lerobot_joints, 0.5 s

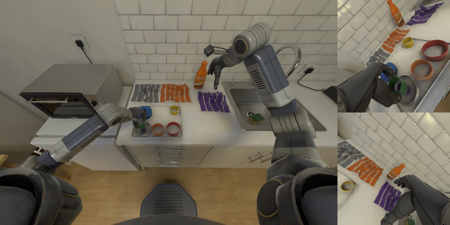R joints 37 77 -50 90 49 -98 32, 577 -215 1210, 0 0 -100, 100 0 0, 96, tips 15 -12 123, 21 106 124, 4 106 125, -13 107 122, -28 104 102. L joints 63 55 -92 113 40 -68 28, 467 162 998, 0 0 -100, -94 35 0, 43, tips 15 -17 124, 24 -75 125, 7 -75 125, -10 -43 56, -22 -42 51. Torso joints 686. Base. Head 0 52. Camera 109 0 1541, 62 0 -78, 0 -100 0
{"right_j1.pos": 37.5, "right_j2.pos": 77.2, "right_j3.pos": -50.3, "right_j4.pos": 89.7, "right_j5.pos": 49.5, "right_j6.pos": -98.3, "right_j7.pos": 31.8, "right_grip.pos": 100, "right_thumb_x.pos": 14.9, "right_thumb_y.pos": -12.0, "right_thumb_z.pos": 123.1, "right_index_x.pos": 21.1, "right_index_y.pos": 105.6, "right_index_z.pos": 124.2, "right_middle_x.pos": 3.9, "right_middle_y.pos": 106.3, "right_middle_z.pos": 125.3, "right_ring_x.pos": -12.6, "right_ring_y.pos": 106.7, "right_ring_z.pos": 121.6, "right_little_x.pos": -28.2, "right_little_y.pos": 104.4, "right_little_z.pos": 102.2, "left_j1.pos": 63.0, "left_j2.pos": 55.3, "left_j3.pos": -91.7, "left_j4.pos": 112.6, "left_j5.pos": 39.9, "left_j6.pos": -68.1, "left_j7.pos": 28.0, "left_grip.pos": 45, "left_thumb_x.pos": 14.8, "left_thumb_y.pos": -16.9, "left_thumb_z.pos": 124.4, "left_index_x.pos": 24.1, "left_index_y.pos": -74.9, "left_index_z.pos": 125.2, "left_middle_x.pos": 6.6, "left_middle_y.pos": -75.2, "left_middle_z.pos": 125.3, "left_ring_x.pos": -10.1, "left_ring_y.pos": -43.2, "left_ring_z.pos": 55.7, "left_little_x.pos": -21.9, "left_little_y.pos": -41.6, "left_little_z.pos": 50.9, "t1.pos": 685.8, "forward.pos": 0.0, "left.pos": 0.0, "turn_left.pos": 0.0, "pan.pos": -0.1, "tilt.pos": 51.5}

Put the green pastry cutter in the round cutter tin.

{"right_j1.pos": 37.5, "right_j2.pos": 77.2, "right_j3.pos": -50.3, "right_j4.pos": 89.7, "right_j5.pos": 49.5, "right_j6.pos": -98.3, "right_j7.pos": 31.8, "right_grip.pos": 100, "right_thumb_x.pos": 14.9, "right_thumb_y.pos": -12.0, "right_thumb_z.pos": 123.1, "right_index_x.pos": 21.1, "right_index_y.pos": 105.6, "right_index_z.pos": 124.3, "right_middle_x.pos": 3.9, "right_middle_y.pos": 106.3, "right_middle_z.pos": 125.3, "right_ring_x.pos": -12.6, "right_ring_y.pos": 106.7, "right_ring_z.pos": 121.6, "right_little_x.pos": -28.2, "right_little_y.pos": 104.3, "right_little_z.pos": 102.2, "left_j1.pos": 63.3, "left_j2.pos": 54.9, "left_j3.pos": -92.2, "left_j4.pos": 112.2, "left_j5.pos": 39.6, "left_j6.pos": -67.6, "left_j7.pos": 27.8, "left_grip.pos": 29, "left_thumb_x.pos": 15.2, "left_thumb_y.pos": -28.0, "left_thumb_z.pos": 123.3, "left_index_x.pos": 23.6, "left_index_y.pos": -69.9, "left_index_z.pos": 124.3, "left_middle_x.pos": 6.5, "left_middle_y.pos": -69.7, "left_middle_z.pos": 124.2, "left_ring_x.pos": -10.2, "left_ring_y.pos": -43.5, "left_ring_z.pos": 55.5, "left_little_x.pos": -21.5, "left_little_y.pos": -41.6, "left_little_z.pos": 50.9, "t1.pos": 685.8, "forward.pos": 0.0, "left.pos": 0.0, "turn_left.pos": 0.0, "pan.pos": -0.1, "tilt.pos": 51.5}
